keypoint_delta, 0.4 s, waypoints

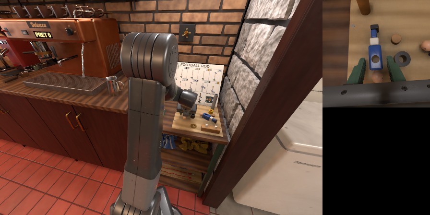R 155 503 629, 10 84 54, 98 0 -19, 41. Base. Camera 530, 0 59 81, 100 0 0

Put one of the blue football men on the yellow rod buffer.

R500500500539500492461499508 B500500500
